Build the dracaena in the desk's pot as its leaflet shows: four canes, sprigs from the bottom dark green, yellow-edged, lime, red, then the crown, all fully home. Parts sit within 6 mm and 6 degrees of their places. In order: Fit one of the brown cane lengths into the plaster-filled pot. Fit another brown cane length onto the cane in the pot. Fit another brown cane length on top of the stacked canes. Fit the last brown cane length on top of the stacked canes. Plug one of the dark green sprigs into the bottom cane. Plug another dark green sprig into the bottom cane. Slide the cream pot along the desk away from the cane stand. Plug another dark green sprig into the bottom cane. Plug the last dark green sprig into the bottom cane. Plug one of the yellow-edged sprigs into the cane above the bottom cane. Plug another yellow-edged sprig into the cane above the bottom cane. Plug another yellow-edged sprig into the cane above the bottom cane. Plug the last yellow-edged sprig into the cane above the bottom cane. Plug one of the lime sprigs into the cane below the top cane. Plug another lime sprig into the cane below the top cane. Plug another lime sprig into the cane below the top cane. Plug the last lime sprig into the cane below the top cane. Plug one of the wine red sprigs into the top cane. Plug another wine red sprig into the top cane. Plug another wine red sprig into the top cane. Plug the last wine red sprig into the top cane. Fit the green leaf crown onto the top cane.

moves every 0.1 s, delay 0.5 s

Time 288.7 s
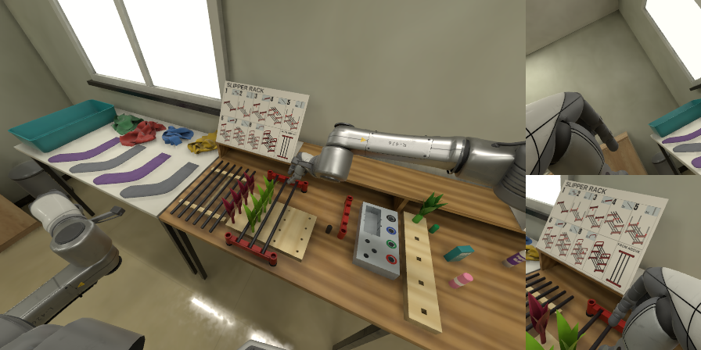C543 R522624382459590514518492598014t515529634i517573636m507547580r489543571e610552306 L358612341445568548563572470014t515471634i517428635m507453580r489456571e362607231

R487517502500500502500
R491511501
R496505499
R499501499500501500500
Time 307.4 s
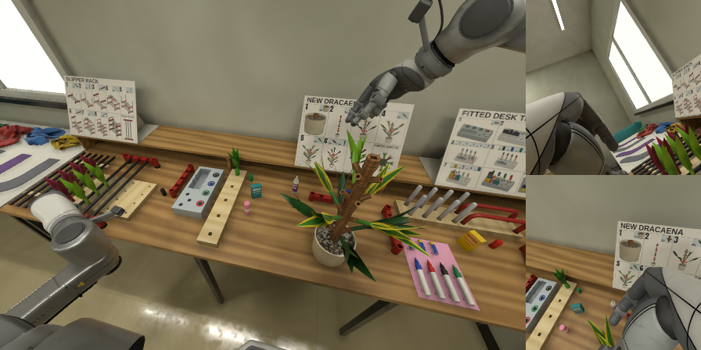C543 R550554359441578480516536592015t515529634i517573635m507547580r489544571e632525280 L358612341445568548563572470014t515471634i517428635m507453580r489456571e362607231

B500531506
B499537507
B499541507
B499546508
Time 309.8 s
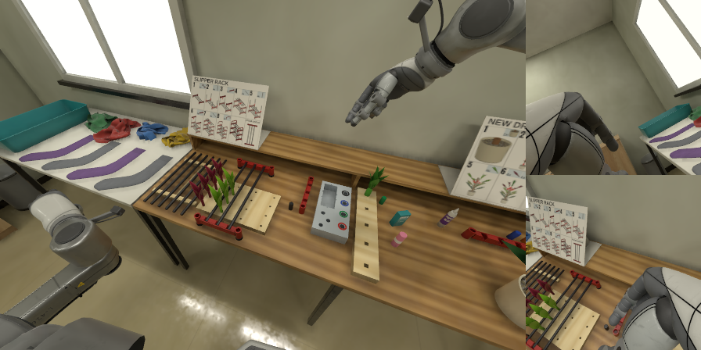C543 R550554359441578480516536592015t515529634i517573635m507547580r489544571e632525280 L358612341445568548563572470014t515471634i517428635m507453580r489456571e362607231

B499540507
B500534506
B500528505
B500522504
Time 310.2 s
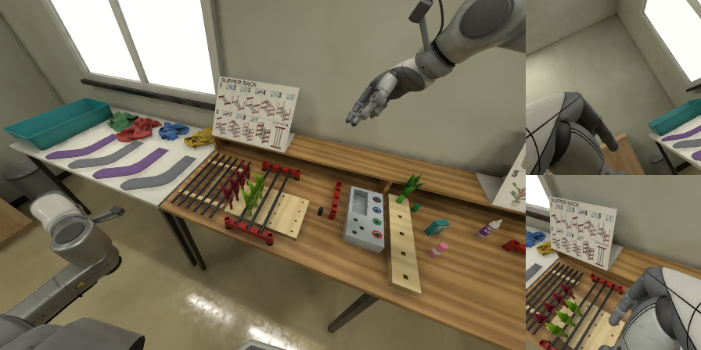C543 R550554359441578480516536592015t515529634i517573635m507547580r489544571e633525280 L359612341445568548563572470014t515471634i517428635m507453580r489456571e362607231

B500516503
B500509502
hold
hold
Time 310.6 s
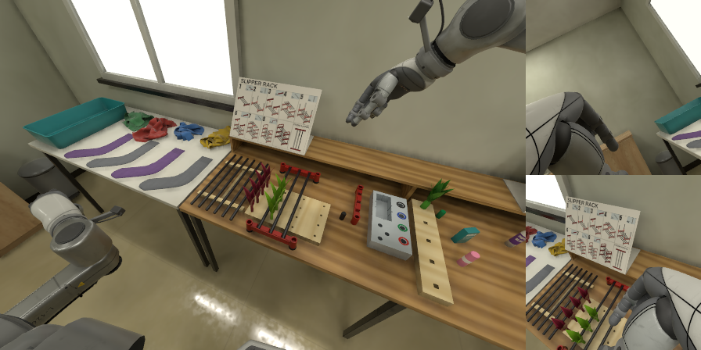C543 R550554359441578480516536592015t515529634i517573635m507547580r489544571e633525280 L359612341445568548563572470014t515471634i517428635m507453580r489456571e363607231

hold
hold
hold
R499505501501500500500
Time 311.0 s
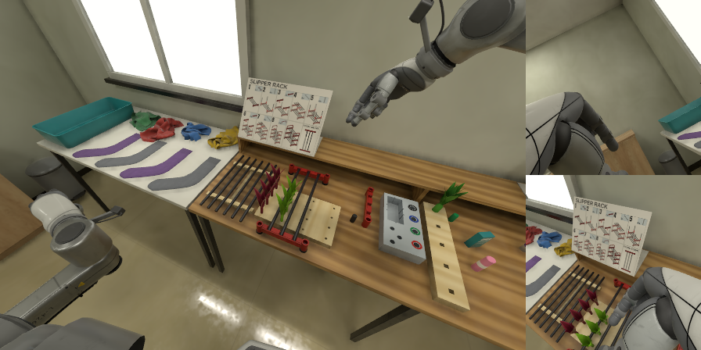C543 R550554359441578480516536592015t515529634i517573635m507547580r489544571e633525280 L359612341445568548563572470014t515471634i517428635m507453580r489456571e363607231

R500513503
R500523506502500500500
R500531509503501500500
R499541512505501500500
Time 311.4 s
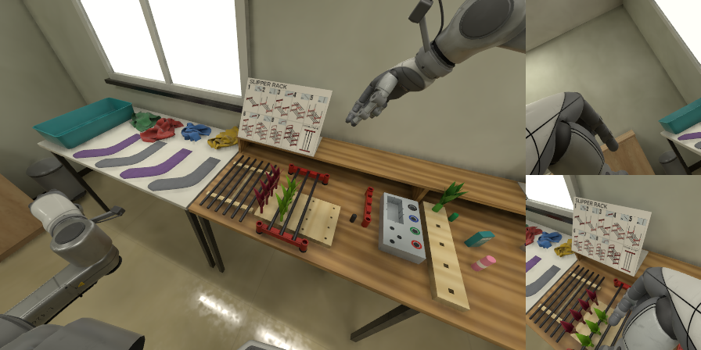C543 R550554359440578480516536592015t515529634i517573635m507547580r489544571e632525280 L358611341445568548563572470014t515471634i517428635m507453580r489456571e361607231

R498547515506500500500
R498550516506500499500
R498551516505501499500e496522509
R498551516505501499500
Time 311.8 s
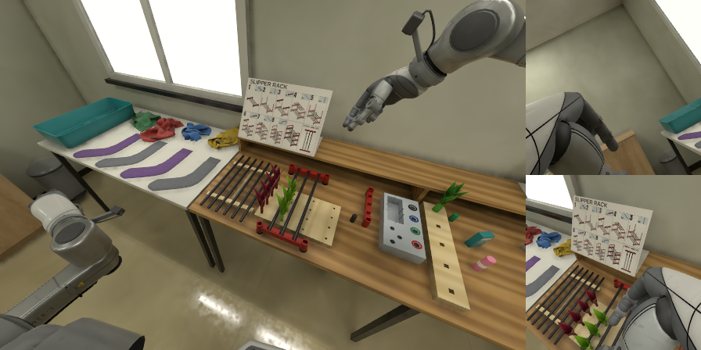C543 R550559361441578481516534593015t515529634i517573635m507547580r489544571e632527281 L358612341445568548563572470014t515471634i517428635m507453580r489456571e362607231

R498551516506501499500
R499551516507501499500
R500552515507501499500
R499552514506501499500
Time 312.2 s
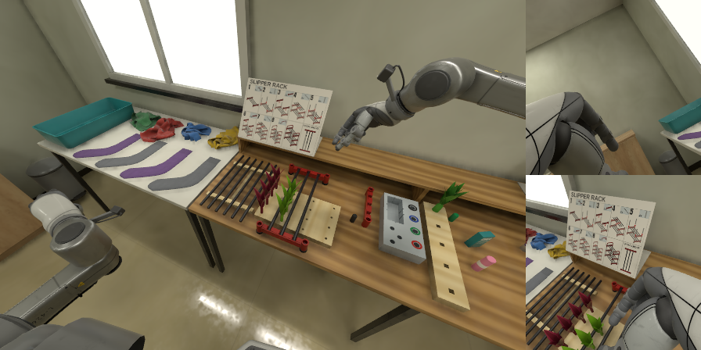C543 R549579368441580487516527595015t515529634i517573635m507547580r489544571e632538284 L358611341445568548563572470014t515471634i517428635m507453580r489456571e362607231

R498553513506501499500
R495552513507501499500
R492551513507501498500
R487550512506502498500
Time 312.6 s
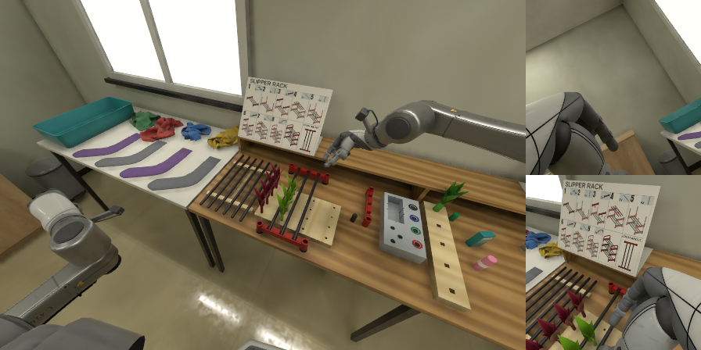C543 R548601375442581494517520596015t515529634i517573635m507547580r489544571e630548288 L358611341445568548563572470014t515471634i517428635m507453580r489456571e362607231

R483547511506502499500
R482540509506501499500
R483532506505501499500
R487522503
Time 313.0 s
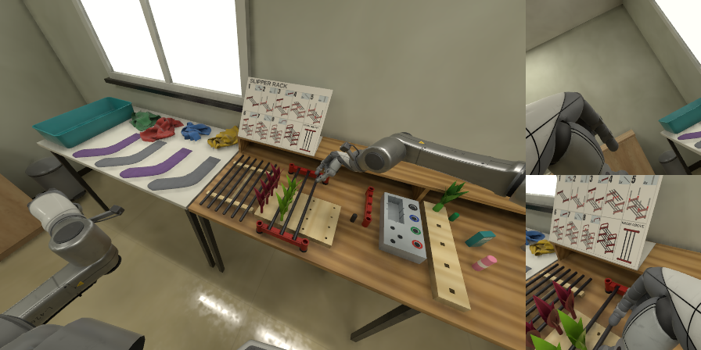C543 R547623382443582501518511598015t515529634i517573635m507547580r489544571e626561291 L358611341445568548563572470014t515471634i517428635m507453580r489456571e362607231

R491514501502500500500
R496506500
hold
hold
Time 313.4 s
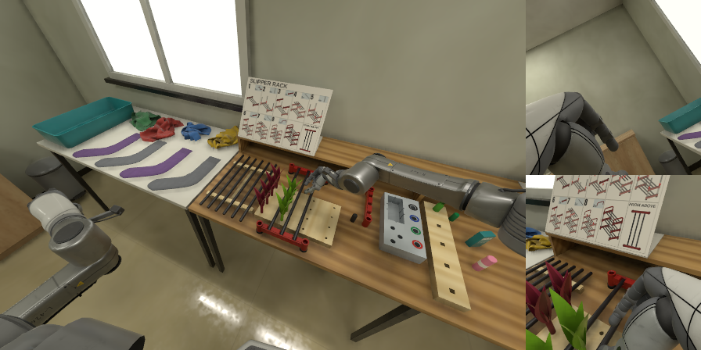C543 R540644387445583508519503598015t515529634i517573635m507547580r489544571e618574296 L358611341445568548563572470014t515471634i517428635m507453580r489456571e362607231

hold
hold
R500499499
R500499500
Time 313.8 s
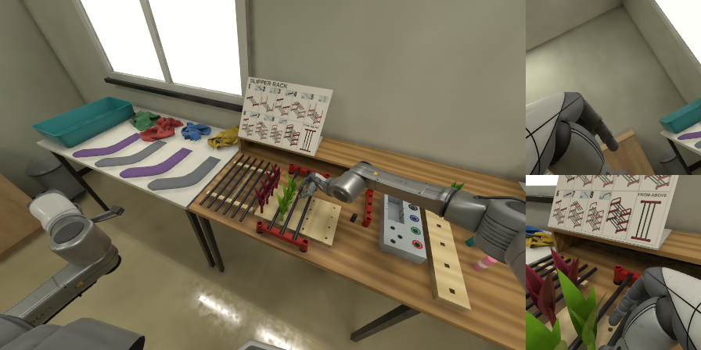C543 R536651388445583511519500598015t515529634i517573635m507547580r489544571e614579298 L358611341445568548563572470014t515471634i517428635m507453580r489456571e362607231

hold
R500498499
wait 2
R498504499t500501500
R495509499501501500500t501504500i500496500
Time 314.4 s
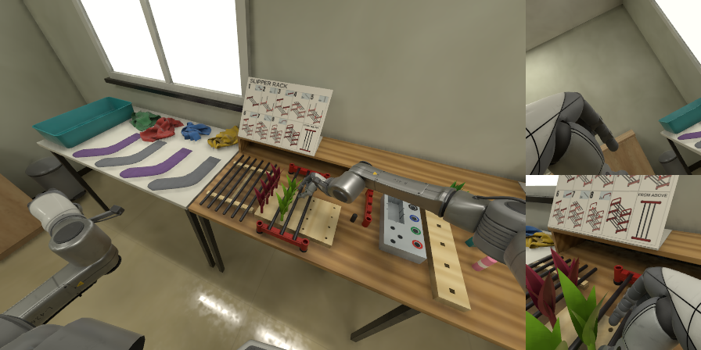C543 R536651389445583511519500598015t515529634i517573635m507547580r489544571e613579298 L358611341445568548563572470014t515471634i517428635m507453580r489456571e362607231

R494512499
R493512500t500499500i500499500
R492513500t500503499i500497499m500500499
R492513500t500499500i500499500m500500501
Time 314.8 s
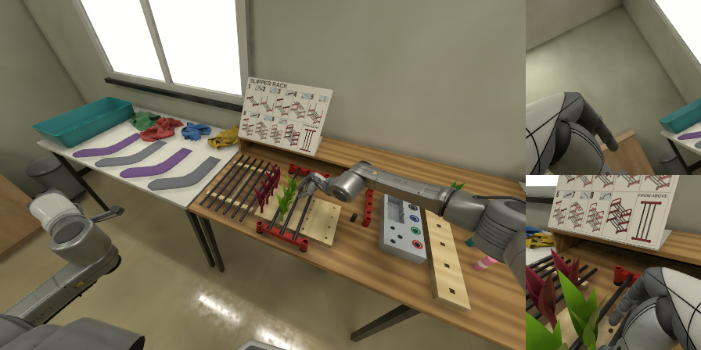C543 R536651389445583511519500598015t515529634i517573635m507547580r489544571e613579298 L358611341445568548563572470014t515471634i517428635m507453580r489456571e362607231

R493511500t500501500m499500500
R494509500t500504499i500496499m500500499r500500499
R497504500t501510498i501491498m500500496r500500497
R499501499t500510498i501490498
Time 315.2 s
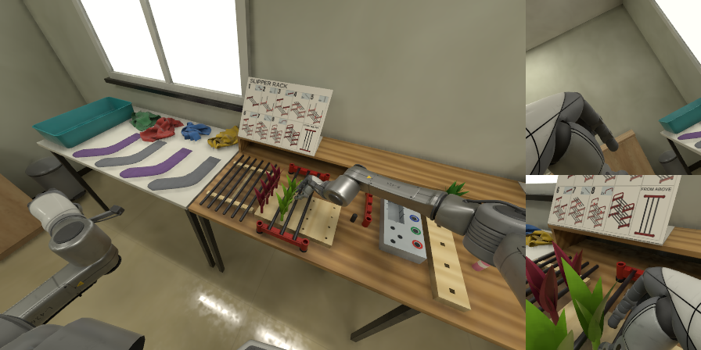C543 R533656389445583512520499598010t516532634i517570635m507547580r489544571e610583298 L358611341445568548563572470014t515471634i517428635m507453580r489456571e362607231

Rt500507498m500500497r500500497
Rt499503499i500497499m500500497r500500497
Rt499503499m500500497r500500497
Rt500505499i501495498m500500497r500500497
